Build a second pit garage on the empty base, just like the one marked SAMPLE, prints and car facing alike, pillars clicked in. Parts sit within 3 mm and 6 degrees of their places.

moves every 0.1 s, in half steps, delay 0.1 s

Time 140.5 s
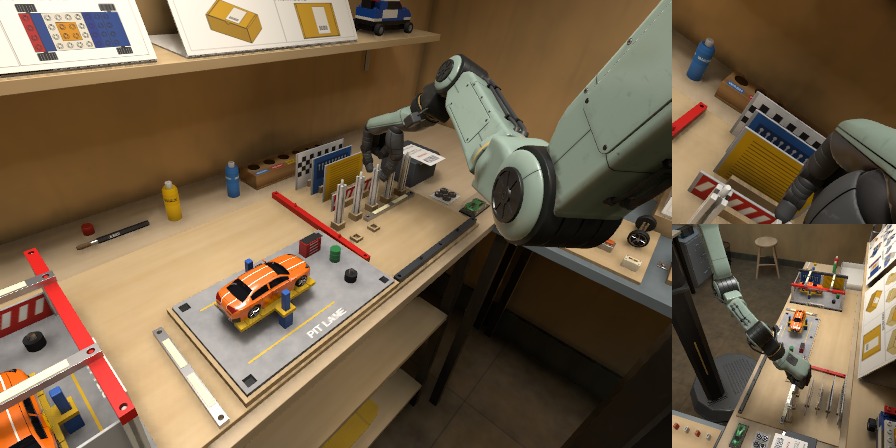C535 R530597441496600504432495574009t519536649i521577650m508553590r487548580e561547335

R500502500t500505500i500496500
Rt500505500i501496500
Rt500505500i501495500
Rt500502499i500498499r500500499
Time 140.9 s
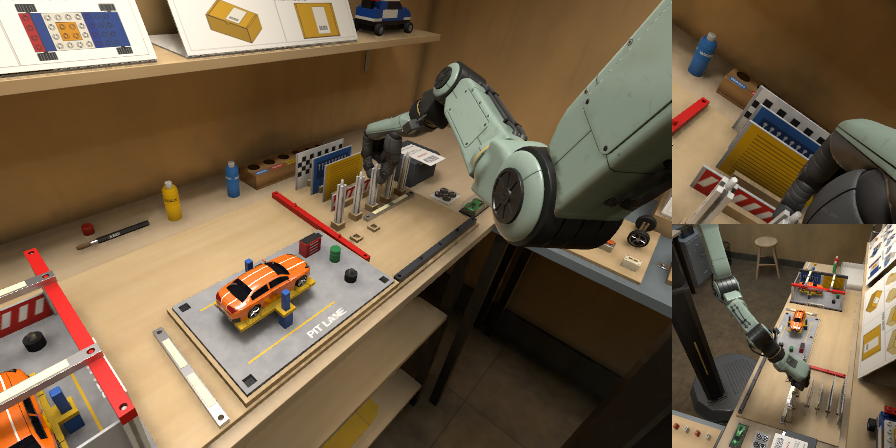C535 R530599441496600504432495574002t519542649i521573650m508553590r487548580e561547334

R499496498t501507497i501493497m500500498r500501497
R499486498t501511496i501489496m500499496r500500496
R500478500t501513496i502488497r500500496
R500476500t501512496i502489497m500500496r500500497
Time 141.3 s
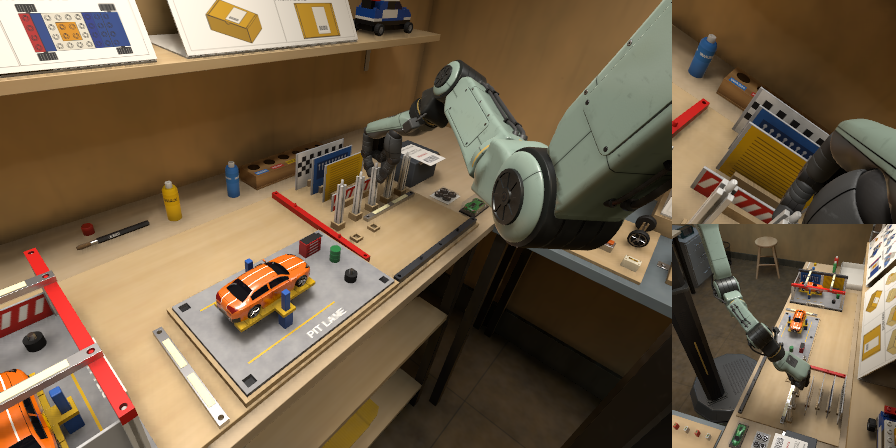C535 R530597441496600504432495574000t520543648i521571650m508553588r487549577e561547334

R502480499m500500496r500500497
Rm500500496r500500497
Rm500500496r500501497
Rm500500496r500501497
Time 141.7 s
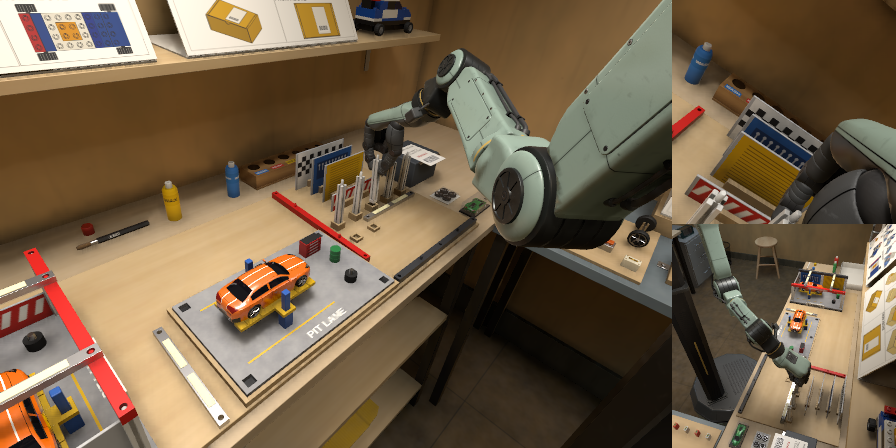C535 R530593441496600504433494574000t519544648i522571650m508552583r487548573e561547334

hold
R500492500m500500497r500501497
R500472500
R500450500m500501497r500501498
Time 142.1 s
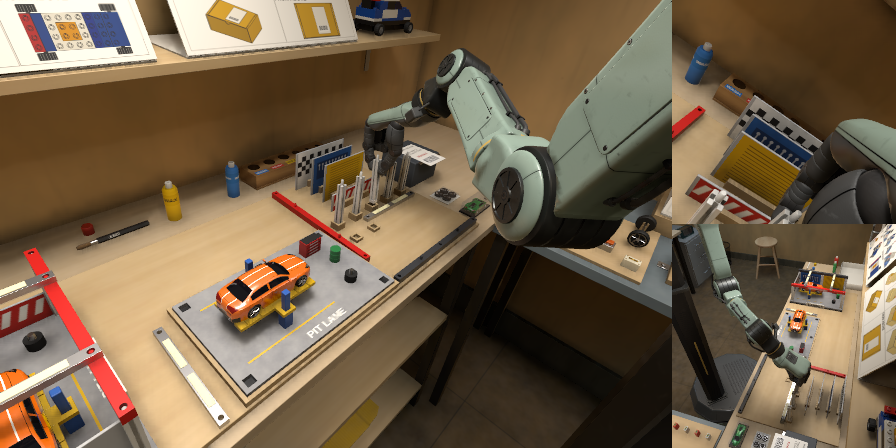C535 R530593441496600504432495574000t519544648i522571650m508552579r487550570e561547335

R497426499r500501498
R496410491500496500500
R490406474500490500500
R483416455500484500500
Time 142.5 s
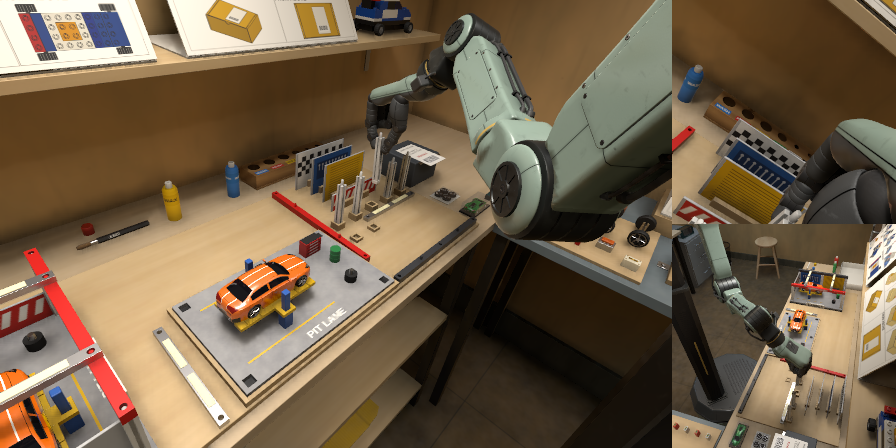C535 R530581441496600504432494573000t519544648i522571650m508553576r487551568e561546336

R472436433500474500500
R465460415500468500500t502511497m500501500r500501500
R461486406498464501500
R460502404498462501500
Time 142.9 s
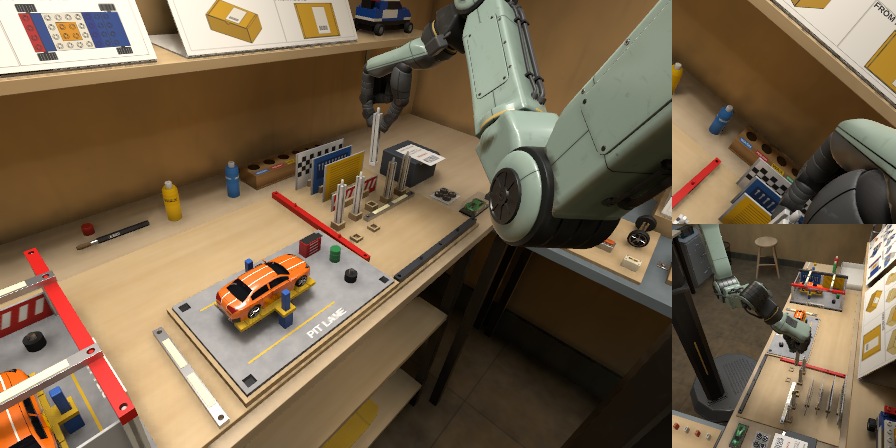C535 R525563427496600506420493560000t519544648i522571650m508554576r487551567e560548333

R460508404499462503500
R459510402499464503500
R459512402498464501500
R460512404498462501500
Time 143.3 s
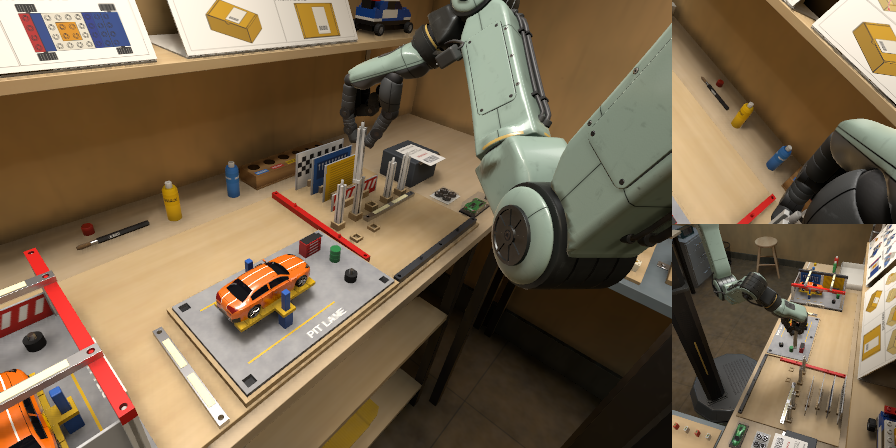C535 R516564406493600505407492536000t520543648i522571650m508554576r487552567e560552322

R460512404499462503500
R461510401499462503500
R461510401499462503500
R460510404499464503500
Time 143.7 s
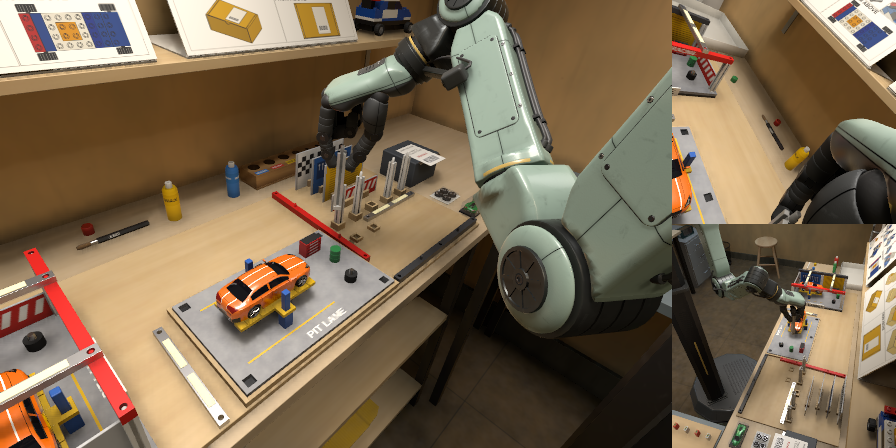C535 R507566384492600504401491509000t520543648i522571650m508554576r487552567e559555312

R460510404497464504500
R460512404497462504500
R460512404499462503500
R460510404499462503500
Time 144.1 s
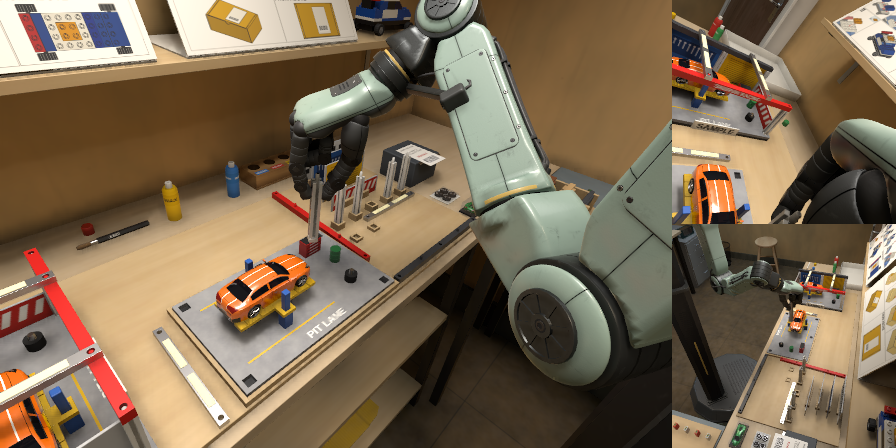C535 R500568366490599502402490485000t520543648i522571650m508554576r487552567e559556303

R461510401497462504500t503512496
R461514401496464502500
R461522406496464502500
R464536411496466502500
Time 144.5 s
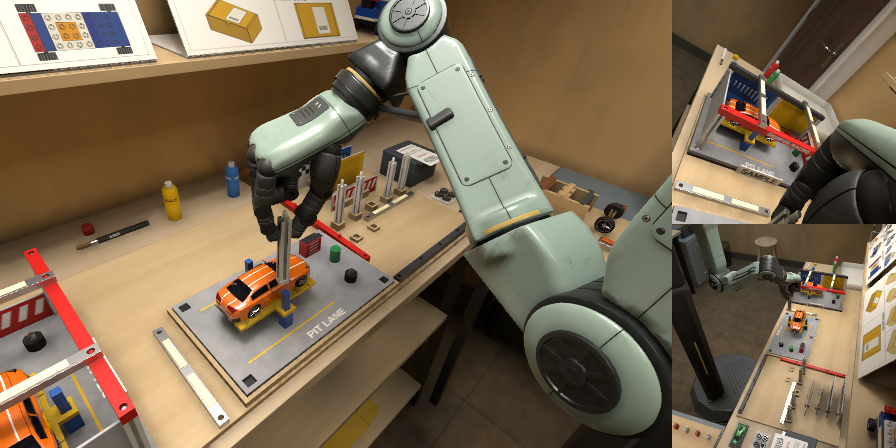C535 R490571342489599499411489455000t520544648i522571650m508554576r487552567e560557296

R467558423495470498500
R473572440494478496500
R484574463496486495500
R494566483496494495500
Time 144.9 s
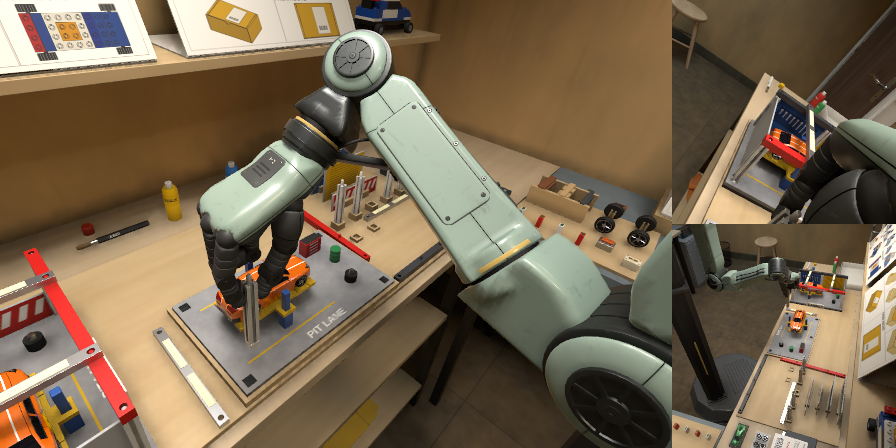C535 R483582325492599494423490437000t521544648i522571650m508554576r487552567e562557292

R497550495
R499530498t501510497i501489496
R502514499
hold
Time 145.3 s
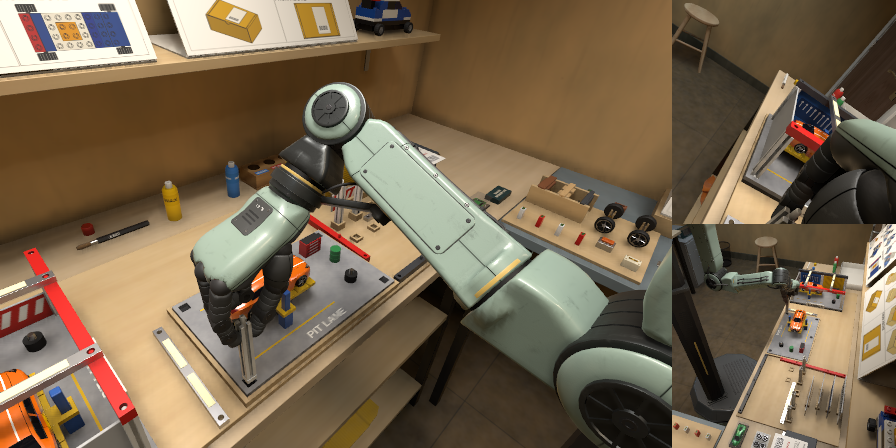C535 R483593323494599492424490435000t521545648i522571650m508554576r487552567e563557290

hold
R500500500502496499500
R500500500502494499500
R498500501503494501500
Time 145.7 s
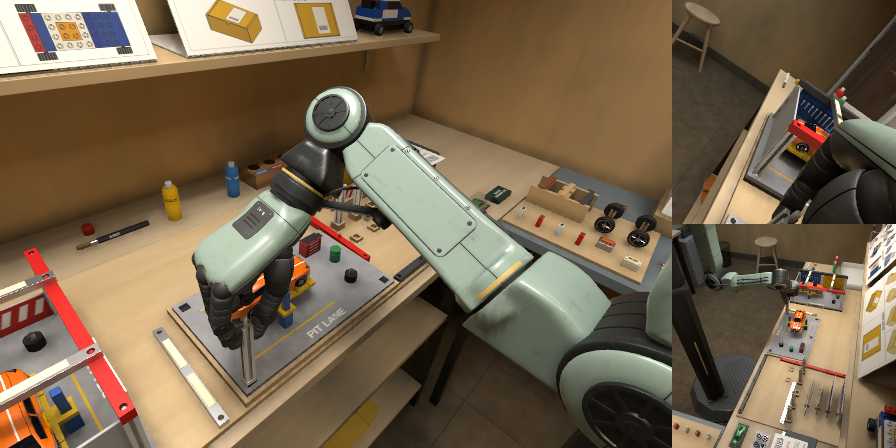C535 R483594323494600492425491435000t521544648i521571650m508554576r487552567e563557290

R500498500503494501500
R500498500502494499500
hold
R500500500500498500500
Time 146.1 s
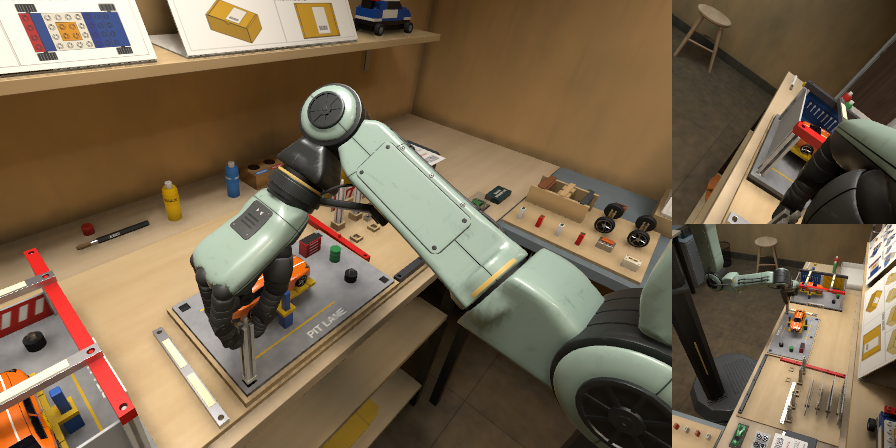C535 R483594323495600494428492431000t521544648i521571650m508554576r487552567e563557291

hold
hold
R499502498
R499506498502498499500
R499508498
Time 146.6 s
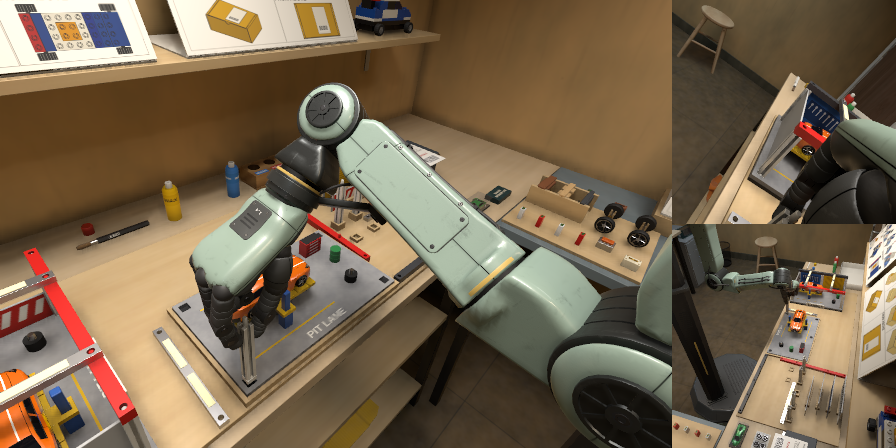C535 R483594323495600494429492431000t521544648i521571650m508554576r487552567e562557291

R499508498
R500508500
R500508500
R500508500t500511496i502488496
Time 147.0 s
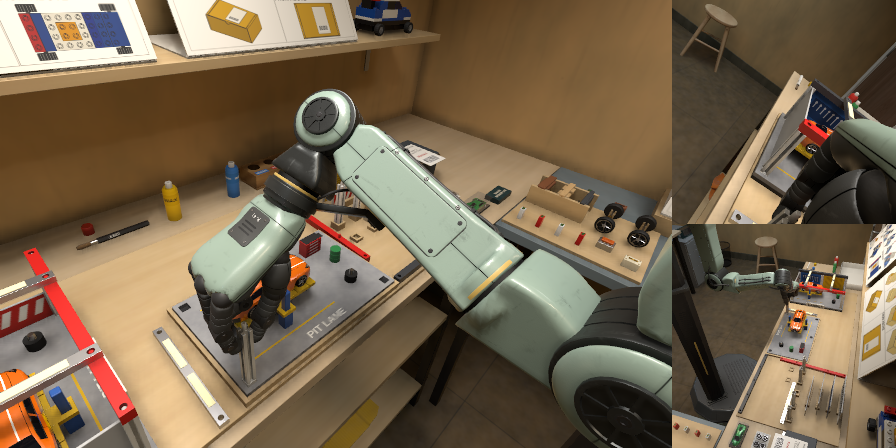C535 R483596323495600494429493430000t521544648i521571650m508554576r487552567e563557291

R500508500
R501506502
hold
R500504500
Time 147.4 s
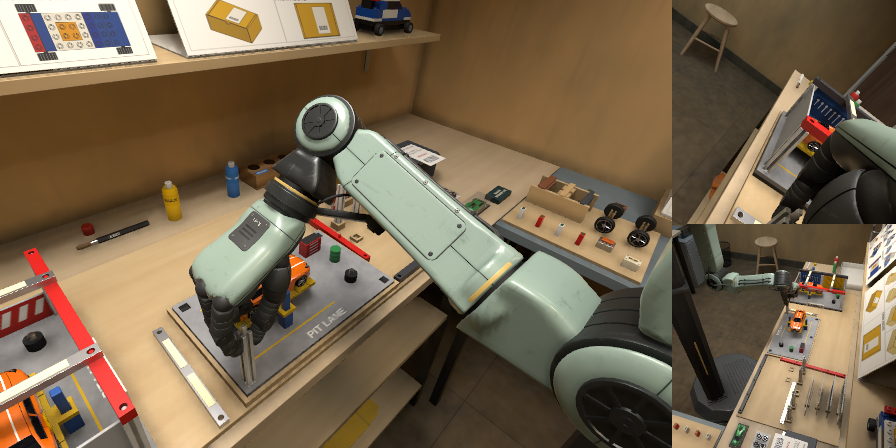C535 R483597323495600494429492430000t520544648i521570649m508554576r487552567e563557291

hold
hold
R500506500t502520493i503480492m500499501r500499501
R500510500t504532486i506469485
R500512500t505535484i507466483
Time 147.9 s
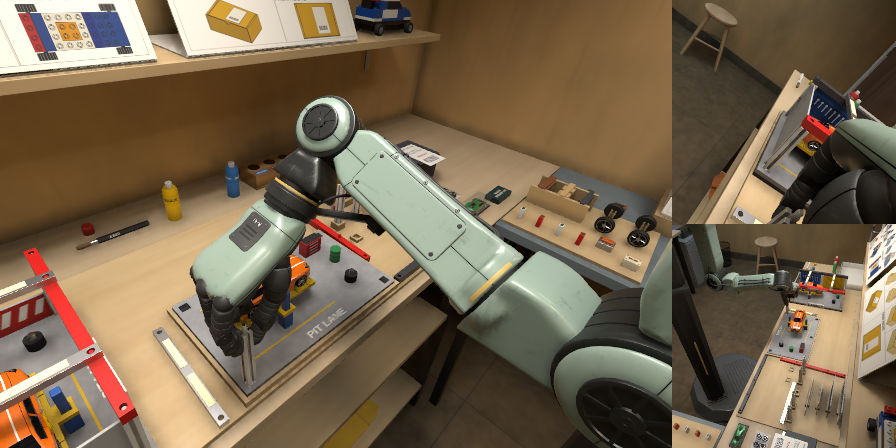C535 R483597323495600494429492430000t520544648i522570649m508554576r487552567e563557291

R501514497i507465483
R501514497m500501499
R502516499
Ri507465482r500501499
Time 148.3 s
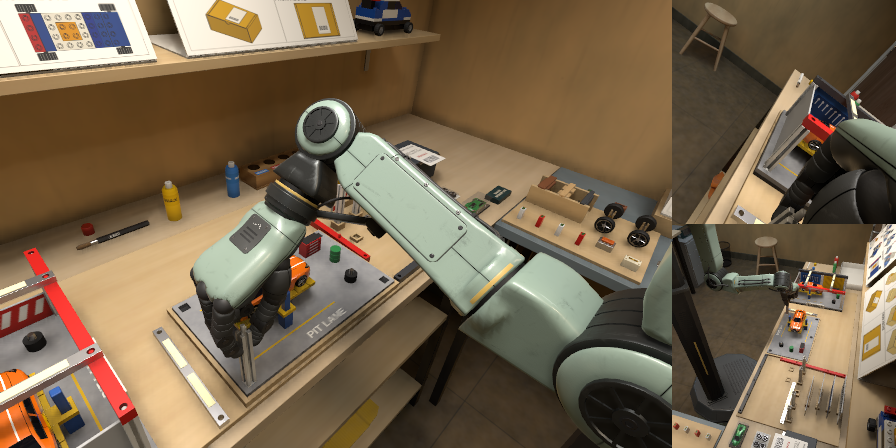C535 R483598323494600495429492430000t519545647i522570649m508553576r487551568e563557291

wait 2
R500510500t502518493i503481493
R500508500t500501500i500499500r500499501
R500508500t500499500i499500500
Ri500500499
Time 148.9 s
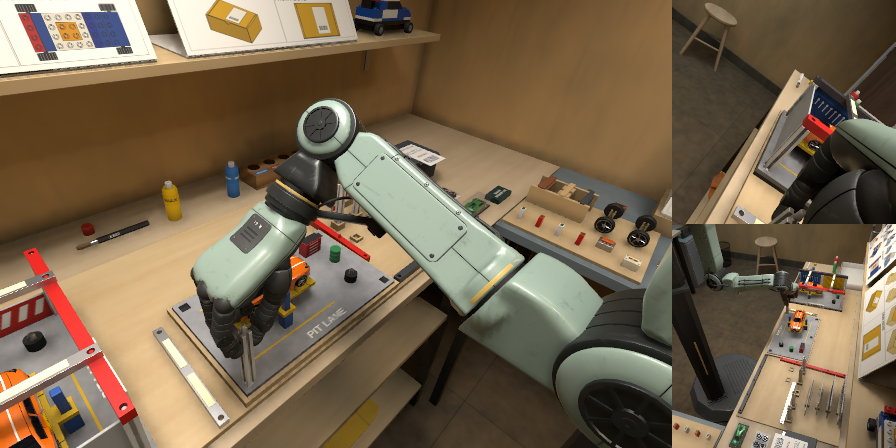C535 R483598323494600494429492430000t519545648i521571650m508554576r487552567e563557291

Rt500500499i500500499
R499502498t500499500
Rt501495500i500504500m500500501
R500500500t501490500i499508500m500501504r500498505
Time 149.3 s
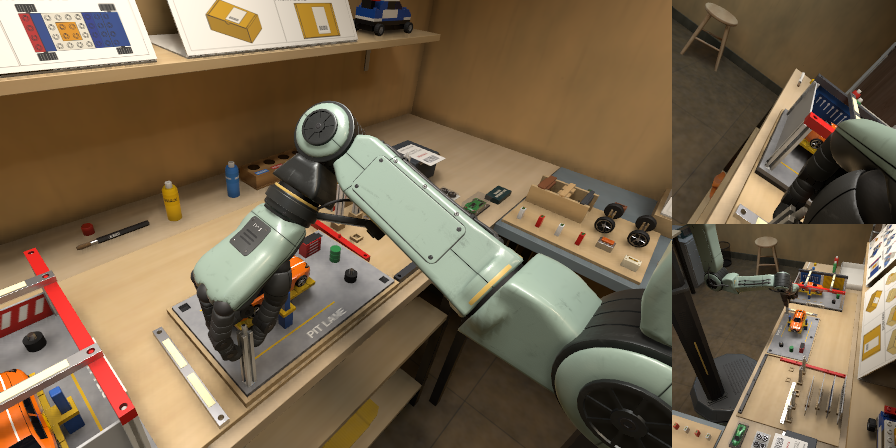C535 R483599323495600494429492430002t519542648i521573649m508554576r487551568e563557291

Rt501489501i499508501m500500506r500499506
Rt500494501i499503501m500498509r500499506
R500492500t500499501m500499506r500499507
R500474500i500498500m499501504
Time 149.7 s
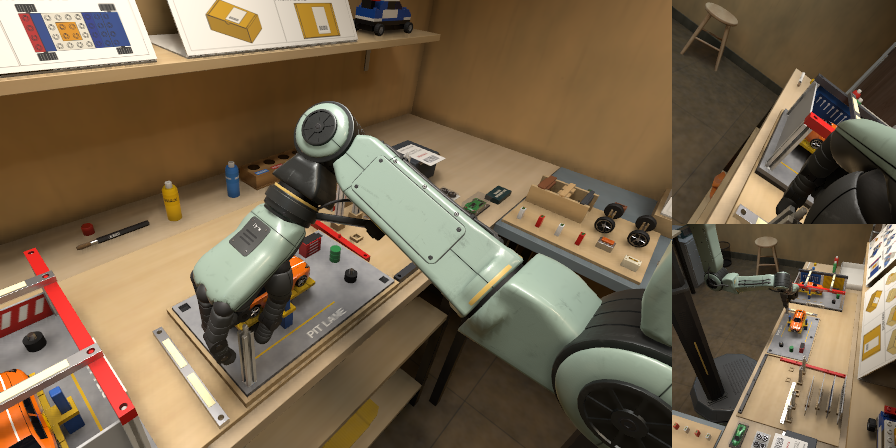C535 R483599323495600494429493430016t520532648i520581650m508554582r487550574e563557291

R501456502m499500503r500499504
R502446504m500500503
R509448518500506500500m500500502
R524462550500518500500m500500502
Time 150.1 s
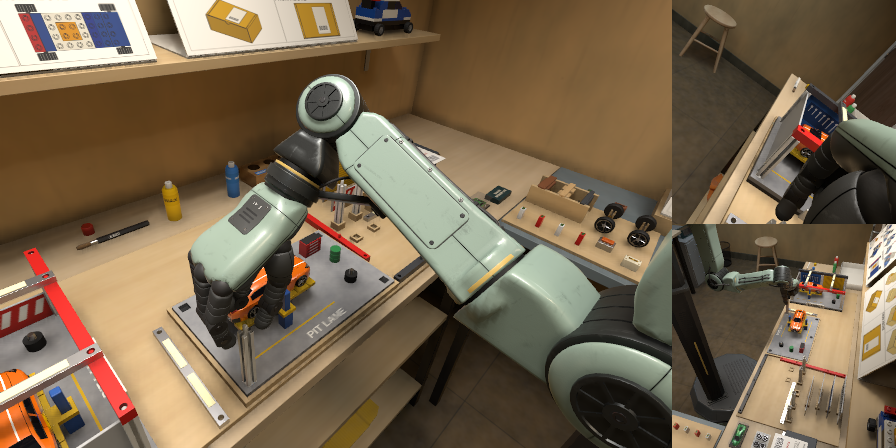C535 R483592323495600495429493430014t520533649i520580650m508553587r487548579e562557292

R538480579499526498500
R544492592499530498500
R546498595501532497500
R547500597502532499500
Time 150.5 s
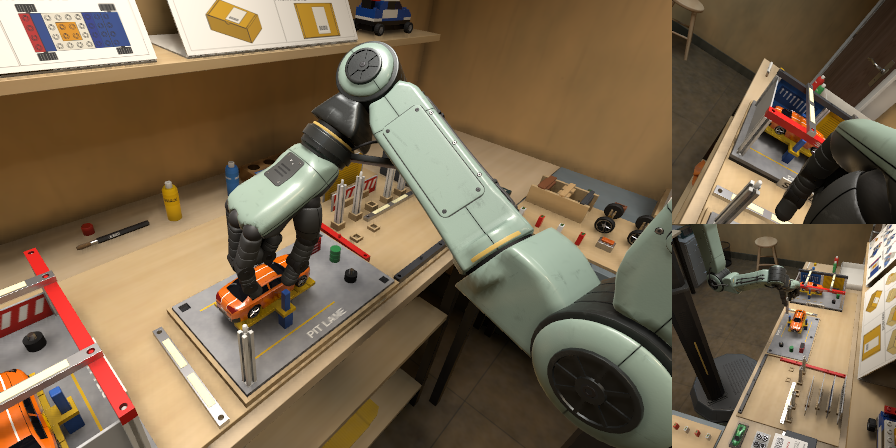C535 R490584338494600495418492444014t520533649i520580650m508553589r487548579e561557295

R547502597502532499500
R546502595503532496500
R546500595503532496500
R547500597502534499500
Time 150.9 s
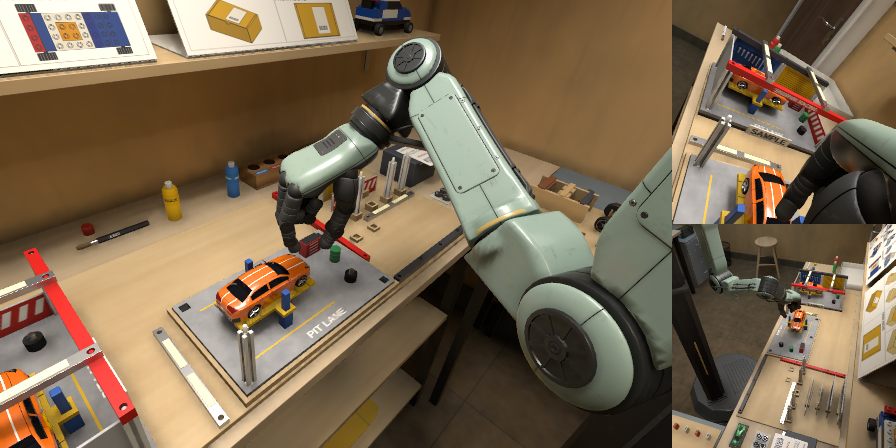C535 R500584360493600497407492465014t520533649i520580650m508553589r487548579e560557301

R547500597502534499500
R547500597503532496500
R547500597503532496500
R547500597502532499500
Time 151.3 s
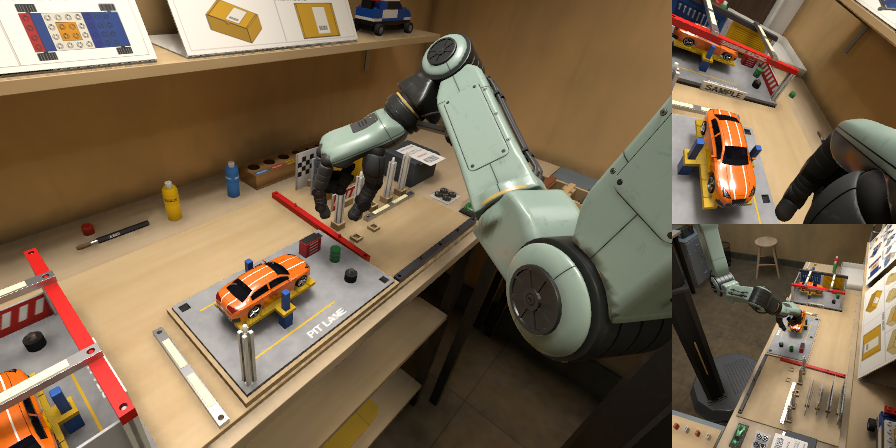C535 R511584381493600499401493489014t520533649i520580650m508553589r487548579e560555310

R547500597502532499500
R547500597503532496500
R546500595503534496500
R546500595502534499500
